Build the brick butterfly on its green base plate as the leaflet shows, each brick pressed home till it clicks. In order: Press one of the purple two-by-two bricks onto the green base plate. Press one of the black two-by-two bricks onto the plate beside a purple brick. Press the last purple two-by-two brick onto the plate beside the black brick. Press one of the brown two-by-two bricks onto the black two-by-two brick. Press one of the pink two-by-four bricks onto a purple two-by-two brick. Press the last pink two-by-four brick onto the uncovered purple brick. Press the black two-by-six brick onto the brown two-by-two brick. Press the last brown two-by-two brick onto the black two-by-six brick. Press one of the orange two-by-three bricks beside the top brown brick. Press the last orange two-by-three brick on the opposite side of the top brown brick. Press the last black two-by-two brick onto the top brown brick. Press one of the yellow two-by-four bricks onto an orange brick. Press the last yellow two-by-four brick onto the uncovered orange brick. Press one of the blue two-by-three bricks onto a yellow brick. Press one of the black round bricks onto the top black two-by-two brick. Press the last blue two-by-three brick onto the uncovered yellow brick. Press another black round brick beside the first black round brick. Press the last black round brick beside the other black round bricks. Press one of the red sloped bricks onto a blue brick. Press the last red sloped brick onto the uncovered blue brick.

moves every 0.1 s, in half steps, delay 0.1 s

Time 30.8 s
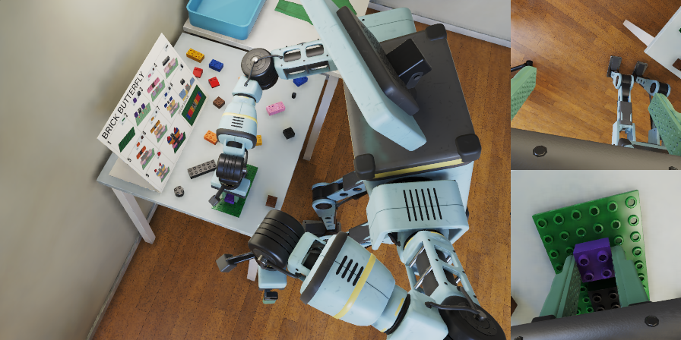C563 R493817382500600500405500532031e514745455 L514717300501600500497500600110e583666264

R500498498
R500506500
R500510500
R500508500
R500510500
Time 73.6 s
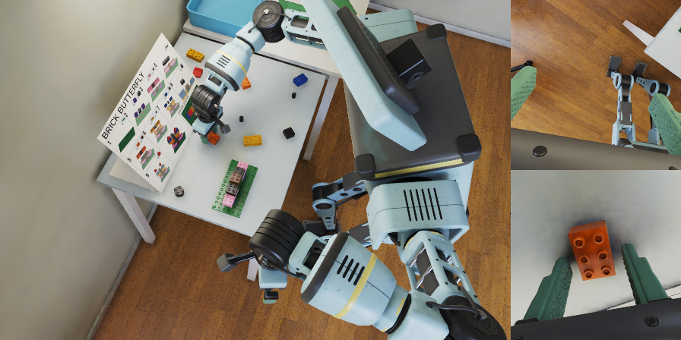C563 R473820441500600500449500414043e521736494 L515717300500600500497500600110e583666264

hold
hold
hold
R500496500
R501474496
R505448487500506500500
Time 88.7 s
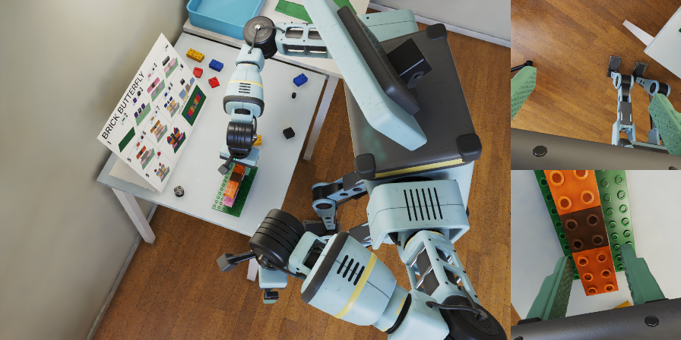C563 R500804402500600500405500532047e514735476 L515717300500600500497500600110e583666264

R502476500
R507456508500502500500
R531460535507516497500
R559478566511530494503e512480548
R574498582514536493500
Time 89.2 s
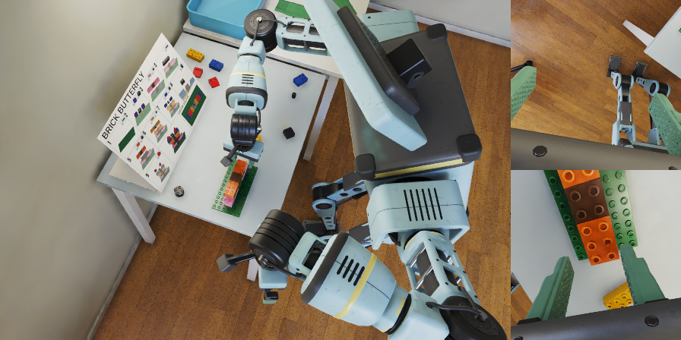C563 R505797407501600503408500539049e514731479 L515717299500600500497500600110e584666264

R576508584516538491500
R578516583515538489500
R579518581515538489500
R577522580513538488500
R577526580513538486500
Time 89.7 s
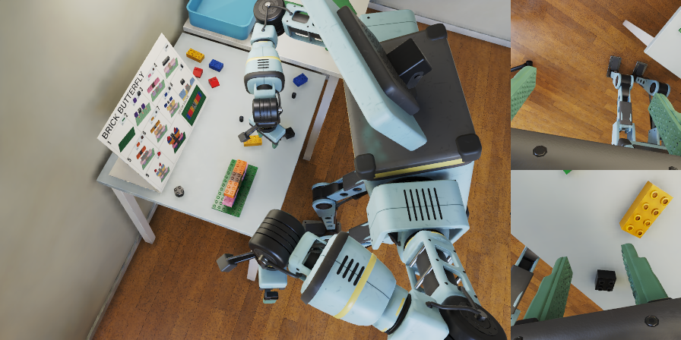C563 R525800429513598514427500569050e521732496 L515717300500600500497500600110e583666264

R575530578511538486500e550512562
R571534571509536486500e551510558
R552540550509530488500
R532540530506522491500
R514524513503512495500
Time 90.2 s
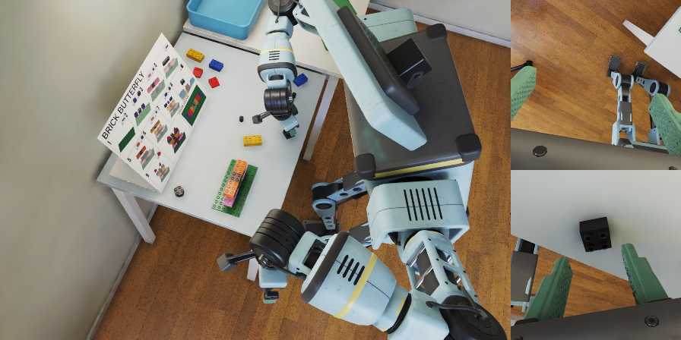C563 R543810447529595515453500588050e534736511 L515717300500600500497500600110e583666264

hold
hold
hold
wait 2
R498500498
hold
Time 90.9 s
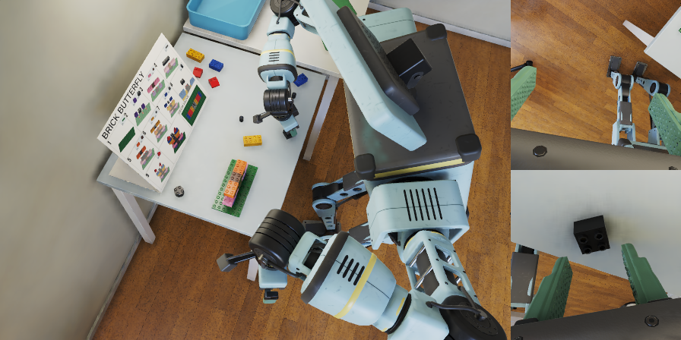C563 R544811448531594515456500590050e536737512 L515717300500600500497500600110e583666264

hold
hold
R502508500
R502518500
R502526500500498500500
R502532500
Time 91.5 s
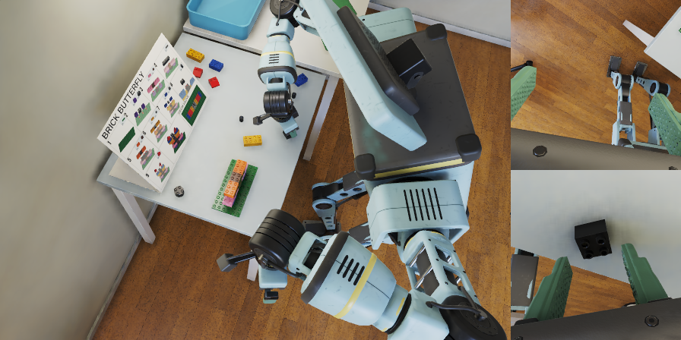C563 R544814447531594515456500590050e535738512 L515717300500600500497500600110e583666264

R502530500
R502522500
hold
hold
hold
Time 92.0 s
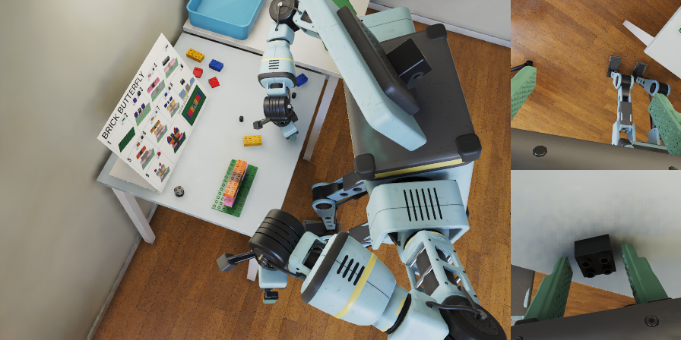C563 R544820447531594516455500589050e536742511 L515717300500600500497500600110e583666264

R500500500500500500468
hold
hold
hold
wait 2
R498486498
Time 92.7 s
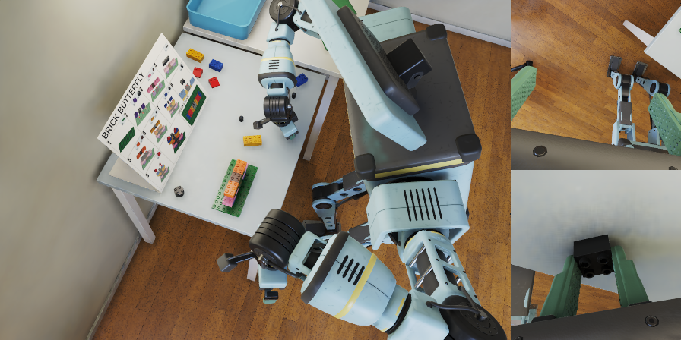C563 R544820447531594516455500589031e536742511 L515717300500600500497500600110e583666264

R497462497
R482446480500494500500
R459442454500480500500e451472454
R441444434500470500500
R433450424500468500500
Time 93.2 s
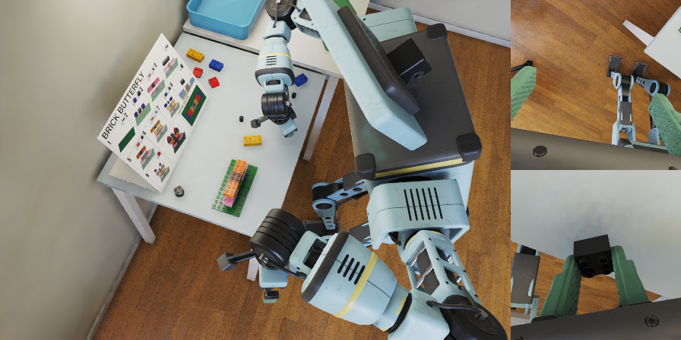C563 R540809442529594517449500586031e530737507 L515717300500600500497500600110e583666264

R433456422500468500500
R431458422500468500500
R431460422500468500500
R429464421500468500500
R430466419500468500500
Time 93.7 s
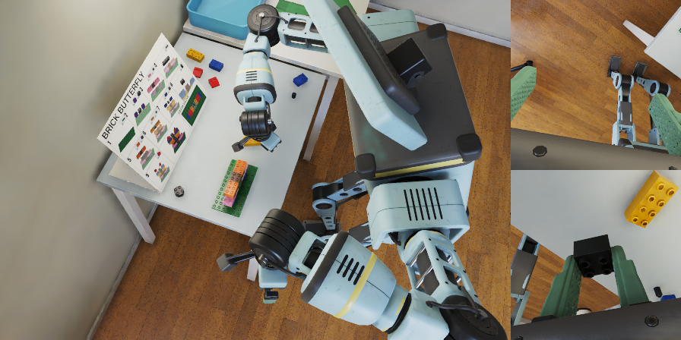C563 R521797421523594526425500567031e515731483 L515717300500600499497501600110e583665264

R430468419500466502500
R428474419500466502500
R426482416500468502500
R441502434500474500500
R467530464498480502500
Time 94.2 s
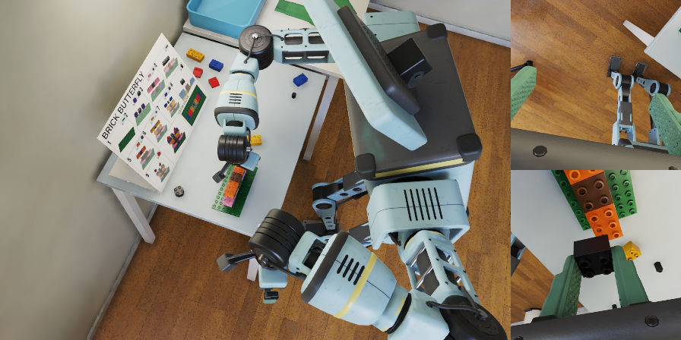C563 R502789399514594532409500541031e510726456 L515717300500600499497501600110e583665264

R488538489498488502500
R496522499
hold
hold
hold
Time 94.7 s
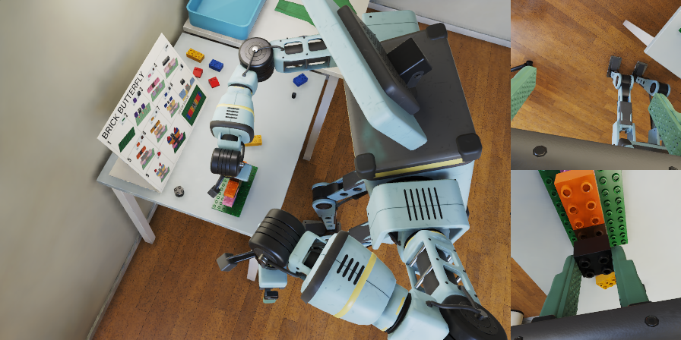C563 R497794394511594532405500531031e510729449 L515717300500600500497500600110e583666264

hold
hold
R502500502
hold
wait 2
R502508500
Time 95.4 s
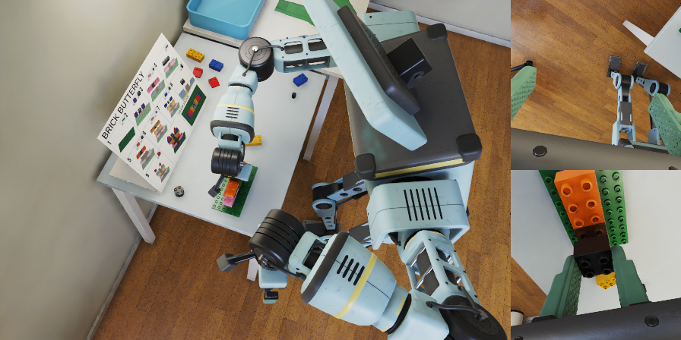C563 R497794394511594532405500531031e510729450 L515717300500600500497500600110e583666264

R502514502500502500500
R502514502
R500512500
R500510500
R500508500
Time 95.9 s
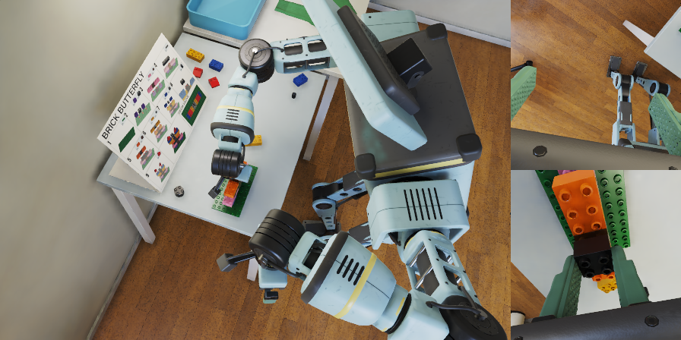C563 R498797394511594532405500532031e510730450 L515717300500600500497500600110e583666264

R500510500
R502516502
R502522502
R501526504501500496500
R501528504
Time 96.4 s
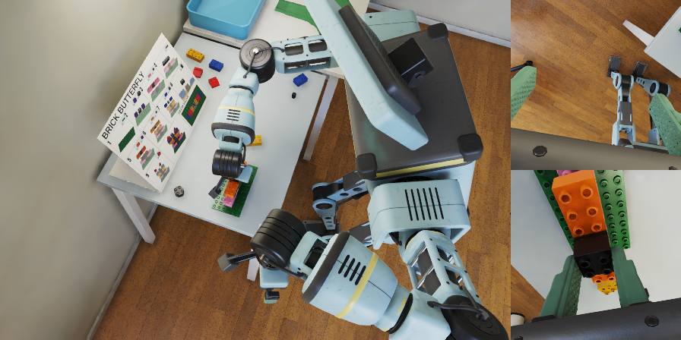C563 R498797394510594532405499532031e510731450 L515717300500600500497500600110e583665264

hold
hold
hold
R502512502
R500506500498500502500
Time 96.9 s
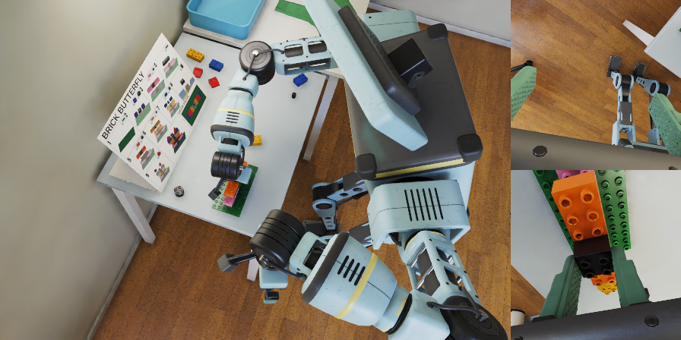C563 R498799394512594533405500532031e511731449 L515717300500600500497500600110e583666264

R500504500
R500504500498500502516
hold
hold
hold
